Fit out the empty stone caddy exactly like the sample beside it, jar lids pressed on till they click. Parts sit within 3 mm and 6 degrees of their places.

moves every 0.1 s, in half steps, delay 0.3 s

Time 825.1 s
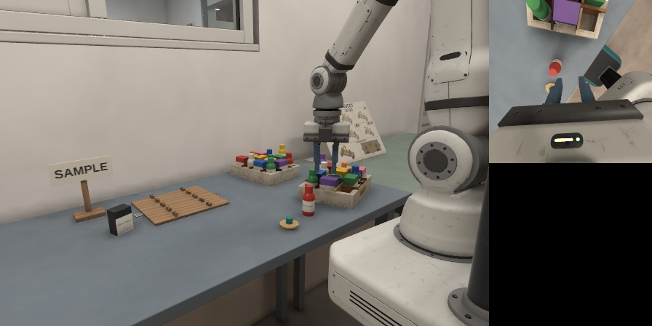C515 R549560447500600501594500467032e584435392

R438540467
R466542483
R490534495
R499520498
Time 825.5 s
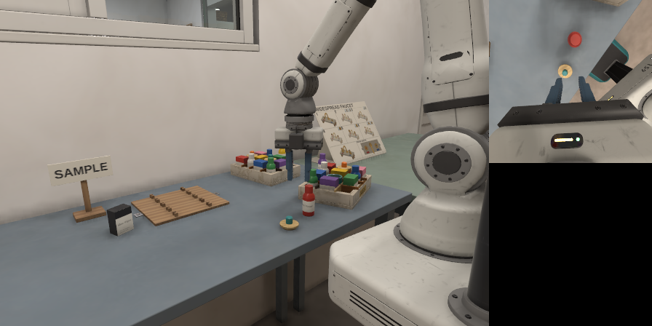C515 R530562437500600501594500467032e577436395

hold
R500500500
hold
hold
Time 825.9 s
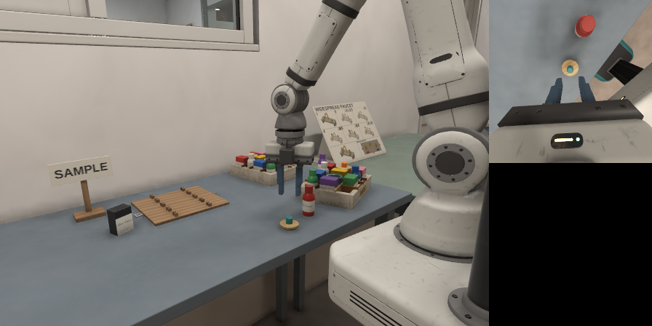C515 R525570434499600500594501467032e570438399

hold
R500516500
R500534500
R500550500
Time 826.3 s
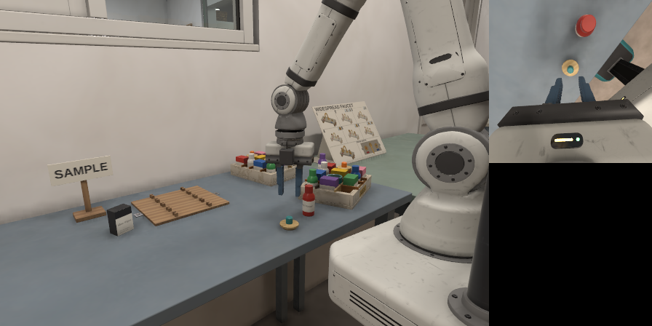C515 R525570434499600500594501467032e570438399

R500558500
R500554500
R500544500
R502532499
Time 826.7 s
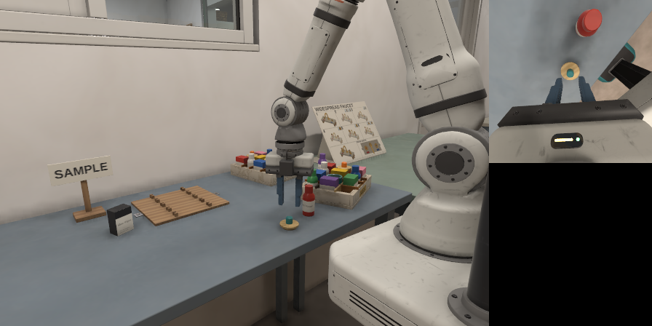C515 R525578434499600500594501467032e565440403

R502524499500500500468
R500514500
R500506500
R500502500
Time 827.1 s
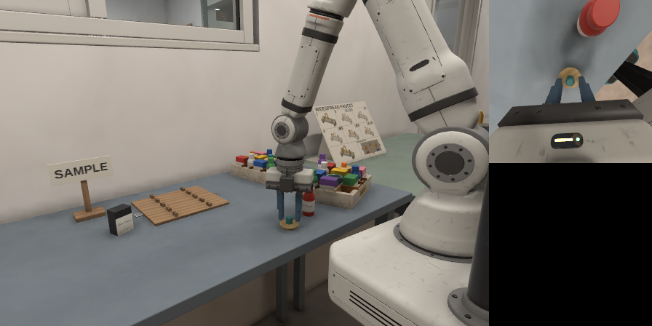C515 R525587434499600500594501467032e557444410

hold
hold
hold
hold
